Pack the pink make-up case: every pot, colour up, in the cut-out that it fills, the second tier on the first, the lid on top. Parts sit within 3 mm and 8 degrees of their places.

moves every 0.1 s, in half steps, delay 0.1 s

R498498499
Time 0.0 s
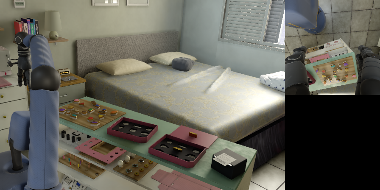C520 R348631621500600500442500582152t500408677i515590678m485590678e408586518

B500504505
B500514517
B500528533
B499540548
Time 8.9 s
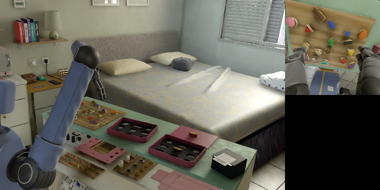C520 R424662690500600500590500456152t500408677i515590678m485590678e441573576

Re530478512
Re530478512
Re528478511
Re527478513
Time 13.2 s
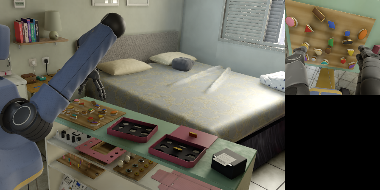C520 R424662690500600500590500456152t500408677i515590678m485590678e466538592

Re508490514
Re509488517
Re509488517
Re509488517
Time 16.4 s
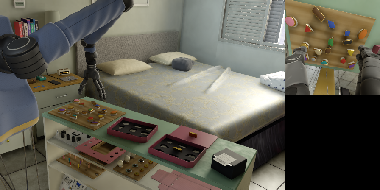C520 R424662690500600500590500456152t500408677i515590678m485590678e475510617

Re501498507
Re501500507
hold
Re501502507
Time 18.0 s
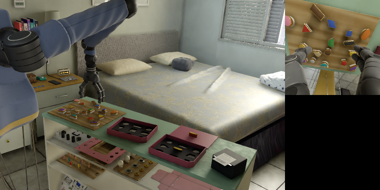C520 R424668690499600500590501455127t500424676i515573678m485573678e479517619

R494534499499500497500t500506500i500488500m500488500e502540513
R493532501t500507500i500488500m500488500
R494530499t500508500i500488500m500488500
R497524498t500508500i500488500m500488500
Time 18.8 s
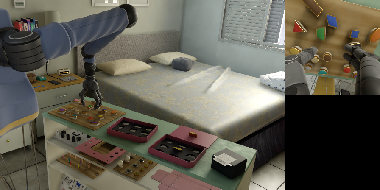C520 R423681690501600500590499456079t500443677i515544678m485544678e480529623

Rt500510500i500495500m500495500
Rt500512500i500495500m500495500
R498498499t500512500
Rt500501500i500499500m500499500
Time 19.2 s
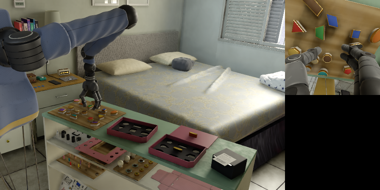C520 R423682690501600500590499456057t500456677i515536678m485536678e480531623

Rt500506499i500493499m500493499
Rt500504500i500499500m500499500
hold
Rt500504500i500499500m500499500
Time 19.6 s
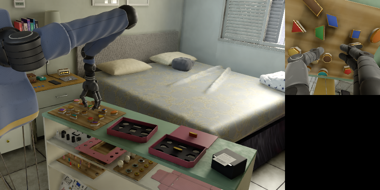C520 R423682690501600500590499456047t500462676i515532678m485532678e480531623

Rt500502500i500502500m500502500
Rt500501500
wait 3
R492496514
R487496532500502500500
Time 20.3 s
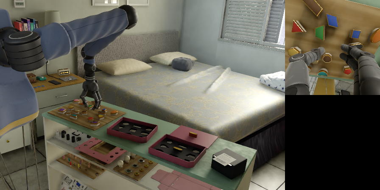C520 R423682690501600500590499455047t500465677i515534678m485534678e479531624

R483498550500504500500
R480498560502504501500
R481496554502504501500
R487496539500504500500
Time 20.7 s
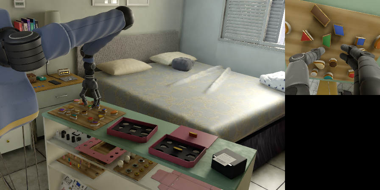C520 R420682700500600500589500454047t500465677i515534678m485534678e474533628

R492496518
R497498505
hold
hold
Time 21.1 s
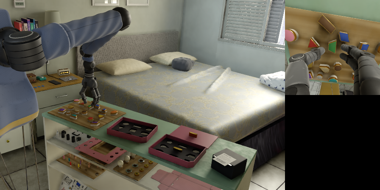C520 R418682705500600500588500452047t500465677i515534678m485534678e471534631

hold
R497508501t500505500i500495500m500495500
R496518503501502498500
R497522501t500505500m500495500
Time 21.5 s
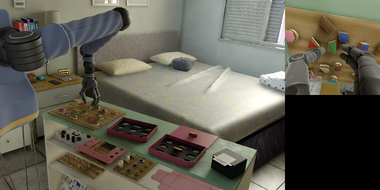C520 R418682705500600500588500452045t500465677i515534678m485534678e471535631

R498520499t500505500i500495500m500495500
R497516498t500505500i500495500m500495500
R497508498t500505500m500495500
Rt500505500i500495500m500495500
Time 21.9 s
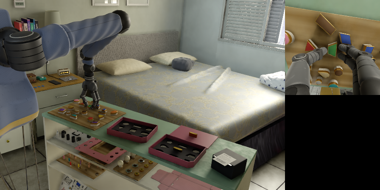C520 R418687705500600500587500451031t500473677i515526678m485526678e470539632

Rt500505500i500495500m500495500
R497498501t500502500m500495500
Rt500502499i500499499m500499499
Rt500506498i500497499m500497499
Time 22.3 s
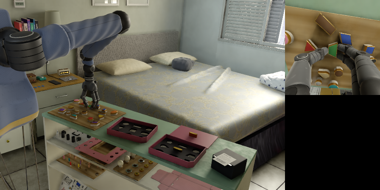C520 R418688705500600500587500451025t500476677i515523678m485523678e470539632

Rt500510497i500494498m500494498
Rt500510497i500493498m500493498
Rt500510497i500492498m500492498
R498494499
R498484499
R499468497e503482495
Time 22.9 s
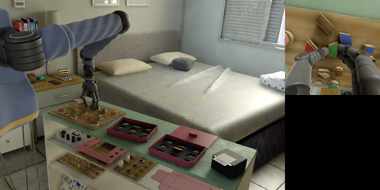C520 R418687705500600500587500451023t500477676i515523678m485523678e470538632

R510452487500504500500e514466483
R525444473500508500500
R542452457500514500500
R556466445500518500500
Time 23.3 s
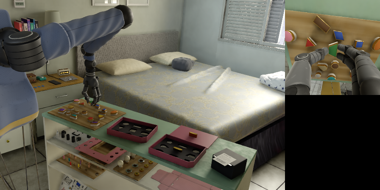C520 R422677702500600501585500448023t500477677i515523678m485523678e474531628

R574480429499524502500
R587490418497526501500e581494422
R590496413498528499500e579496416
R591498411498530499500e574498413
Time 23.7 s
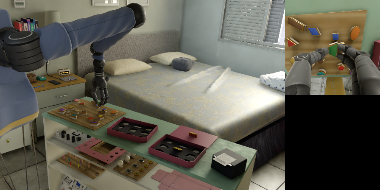C520 R442674683500600501573501431023t500477677i515523678m485523678e494527608

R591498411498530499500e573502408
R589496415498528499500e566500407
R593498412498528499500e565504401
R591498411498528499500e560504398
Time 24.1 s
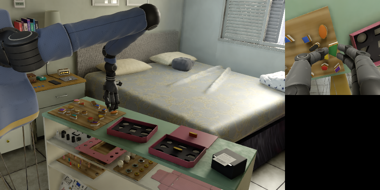C520 R460674667500600501558501419023t500477677i515523678m485523678e506526593

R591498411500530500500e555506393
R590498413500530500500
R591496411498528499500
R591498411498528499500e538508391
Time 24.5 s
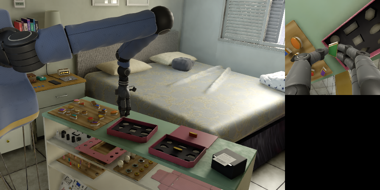C520 R484674645500600501536501407023t500477677i515523678m485523678e521528562

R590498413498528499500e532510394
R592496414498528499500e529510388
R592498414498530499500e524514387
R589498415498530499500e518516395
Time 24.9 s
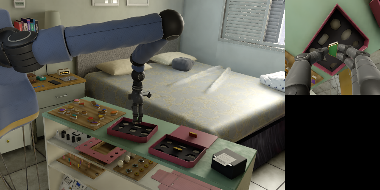C520 R504674627499600501515501401023t500477677i515523678m485523678e527529537

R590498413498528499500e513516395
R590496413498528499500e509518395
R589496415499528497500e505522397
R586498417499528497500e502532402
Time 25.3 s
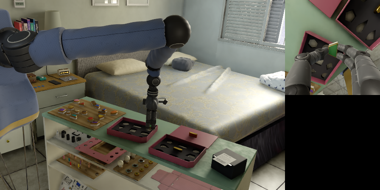C520 R522674610499600501496501400023t500477677i515523678m485523678e529532519

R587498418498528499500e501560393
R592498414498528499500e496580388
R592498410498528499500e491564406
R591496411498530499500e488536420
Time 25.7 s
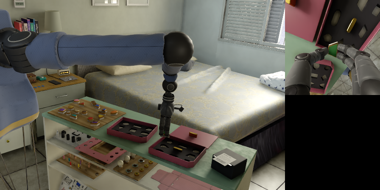C520 R545675589499600500473500404023t500477677i515523678m485523678e528546490

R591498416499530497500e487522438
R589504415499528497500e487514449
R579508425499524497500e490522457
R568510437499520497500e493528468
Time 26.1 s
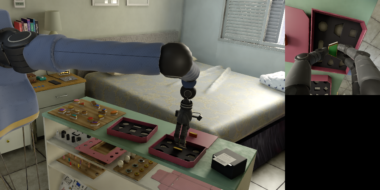C520 R562676573499600501455500411023t500477677i515523678m485523678e526549479

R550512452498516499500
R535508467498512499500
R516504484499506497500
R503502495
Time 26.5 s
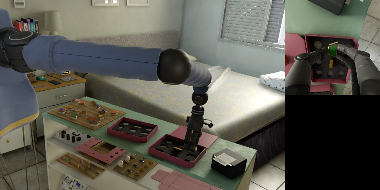C520 R573678564499600500446500416023t500477677i515523678m485523678e525553474

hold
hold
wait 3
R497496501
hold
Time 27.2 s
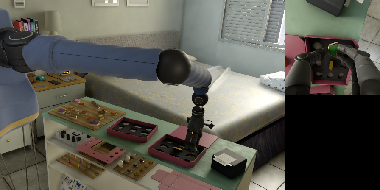C520 R573679563500600500446500416023t500477677i515523678m485523678e524554474

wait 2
R494498503t500508497i500493498
R490502506t500507498i500494498m500494498
R489510508t500506498i500495498m500495498
R493516505t500505499i500496499
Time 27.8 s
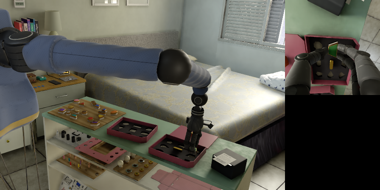C520 R572680564500600500446500416023t500477677i515523678m485523678e525554474

R495520502t500504499m500496499
R496520500i500497499
R496516500
R497510501
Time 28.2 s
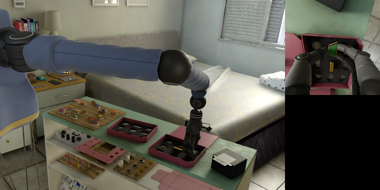C520 R572685565500600500446500416024t500476677i515523678m485523678e525554476

R498506499m500496499
R498502499
R497502498t500503499
Rm500496499
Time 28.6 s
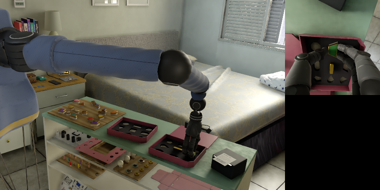C520 R572686565500600500446500416024t500477677i515524678m485523678e525555477

hold
hold
Rt500502500i500498500m500498500
R498500499t500500501i500500501m500499500
R498498499t500498500i500502500m500502500
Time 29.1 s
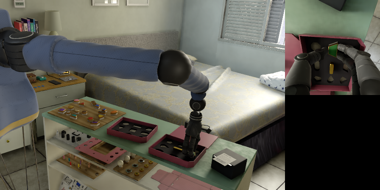C520 R572686565500600501446501416025t500477677i515524678m485524678e525555476

Rt500497500i500503500m500503500
R496498500t500495500i500504500m500504500
R496494500i500504500
R496482500t500495500i500504500m500503500
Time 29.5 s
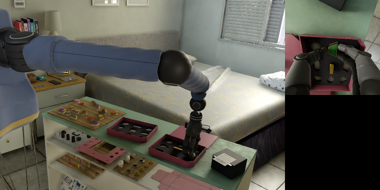C520 R572686565500600500446500416030t500474677i515527678m485527678e525555477

R497470498i500501500
R497464498
R497466501i500499500
R497480501
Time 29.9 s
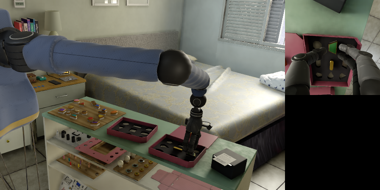C520 R572681565500600501446501416036t500470677i515529678m485529678e525554475

R497492501m500499500
hold
hold
R484492512500504500500t500496500i500505500m500505500
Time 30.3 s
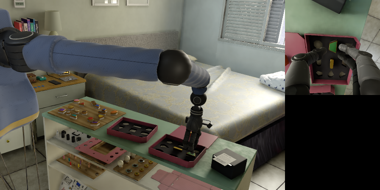C520 R572680565500600500446500416036t500470677i515528678m485528678e525554475

R469488526500510500500
R455484543500514500500i500504500
R443482557500518500500
R425484572500524500500t500499500
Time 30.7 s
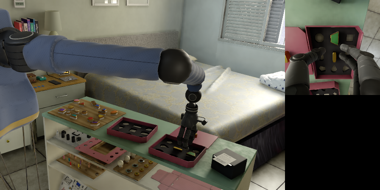C520 R565678572500600501439500421044t500466677i515533678m485533678e525554477

R414488584500530500500e515490563
R410492591500532500500
R409494593500530500500
R408496590499530502500
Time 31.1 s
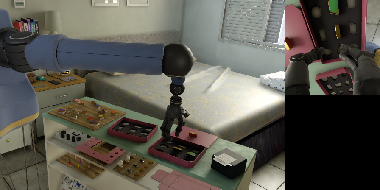C520 R547676591501600500423501436045t500465677i515533678m485533678e528552488

R408496590499530502500e513498587
R409496589502530501500e509494586
R409496589502532501500e505500592
R408496590500532500500e503502600
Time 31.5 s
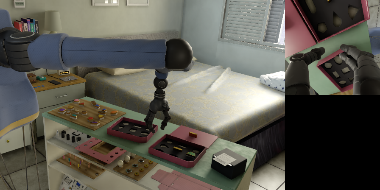C520 R527676610500600500411500455045t500465677i515533678m485533678e531551507

R411498590500530500500e500506598
R410496591502530501500e496506601
R409496589500530500500e491506605
R408496590500532500500e487506609
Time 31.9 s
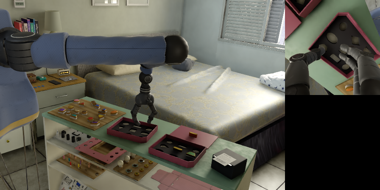C520 R506676633500600500402500479045t500465677i515533678m485533678e530550535

R408500590500532500500e482516605
R410496591502530501500e478512605
R408496590502530501500e471514605
R410494591502530501500e465512607
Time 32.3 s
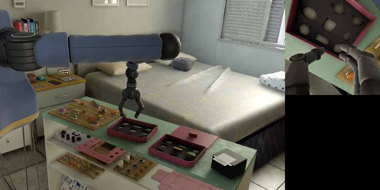C520 R486676653500600500400500503045t500465677i515533678m485533678e525552559

R409500589500530500500e460520608
R409492593501530498500e451490615
R409500589501530498500e446486612
R409502589502530501500e445500602
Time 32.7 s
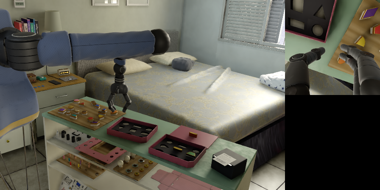C520 R469676670500600499403501523045t500465677i515533678m485533678e518552578

R413504586502530501500e442514596
R424508579501526498500e439494592
R435514562500522500500e446494575
R450510548502516501500
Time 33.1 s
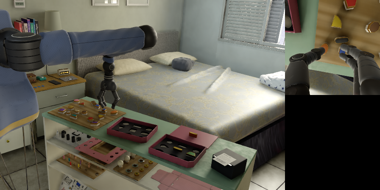C520 R451678688500600499410501543045t500465677i515533678m485533678e504551600

R466512531503512499500
R482508515
R494504503
R498500499
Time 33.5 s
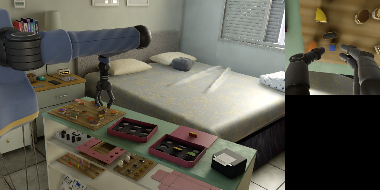C520 R445681694500600500413500549045t500465677i515533678m485533678e498553609

R498500499
hold
hold
hold
R498496499
